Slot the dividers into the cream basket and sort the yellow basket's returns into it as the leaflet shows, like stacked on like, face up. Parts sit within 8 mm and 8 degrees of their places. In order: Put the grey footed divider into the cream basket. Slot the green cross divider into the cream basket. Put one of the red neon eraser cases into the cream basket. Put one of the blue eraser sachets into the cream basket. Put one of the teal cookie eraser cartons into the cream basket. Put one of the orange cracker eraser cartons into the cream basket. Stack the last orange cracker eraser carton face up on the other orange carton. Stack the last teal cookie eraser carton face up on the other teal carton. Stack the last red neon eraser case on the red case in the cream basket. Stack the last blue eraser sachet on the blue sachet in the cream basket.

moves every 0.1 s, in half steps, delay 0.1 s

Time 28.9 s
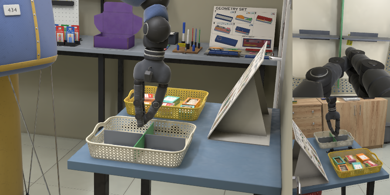C515 R503607602493600499403494525000t500503681i515514690m485515689e406480602

Rt500489502
Rt500489502
Rt500489502
R500494504t500489501
R501480510t500491500
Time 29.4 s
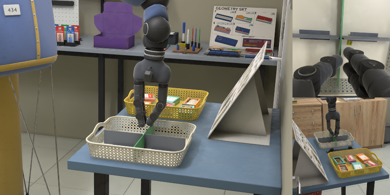C515 R503607602493600499403494525003t500488685i515513689m485514689e406480602

R503466521t500493498
R506462554502500501500t500493498
R509470589t500492498
R513482616t500489499e534492532
R514492626501500503500t500490499e541498536
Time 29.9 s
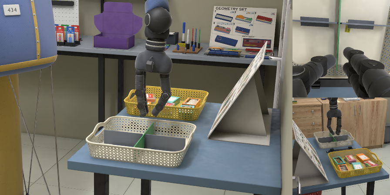C515 R505600618493600500403493525016t500475682i515513689m485514689e408476606

R515496629t500490499e543502537
R516498627t500490499
R515498629503500502500t500490498
R515498629t500490498
R516498630t500490498
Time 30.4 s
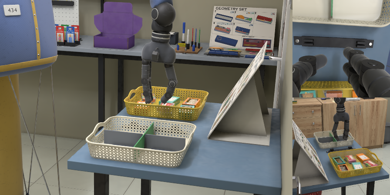C515 R508600648491600501404491525030t500461680i515513689m485514689e419476616

R515500629502498501500t500490498e550508551
R513504620t500490497
R513508609502500501500t500490497
R508520576t500491497
R505526544t500496497
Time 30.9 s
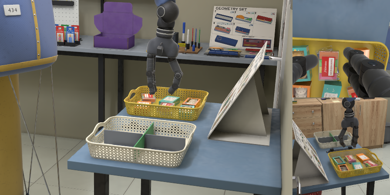C515 R512602678490600501403490524045t500446677i515513689m485514689e431479628

R501518517503500499500t500500498
Rt500500499
Rt500498501
Rt500494502
Rt500491502
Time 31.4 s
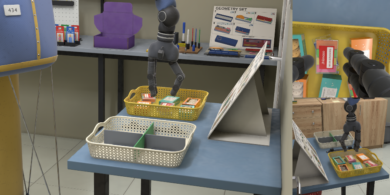C515 R512605681490599503403490524050t500442675i515513689m485514689e432481628

hold
hold
Rt500499500
hold
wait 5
R502516511500500504500t500499500
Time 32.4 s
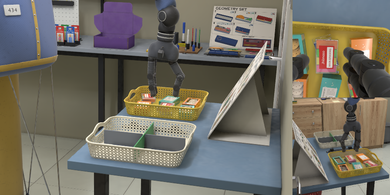C515 R513605681490599503403490524057t500434677i515513689m485514689e432481628

R504536517500502507500
R505550515501500506500
R501550506
R498540503500500500500
R496528502
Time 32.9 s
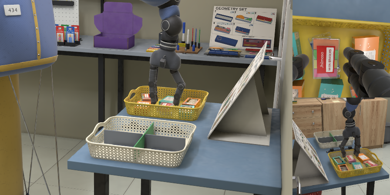C515 R513616683487599503404486524058t500433677i515513689m485514689e436489631

R499512502
hold
hold
hold
Rt500511501
hold
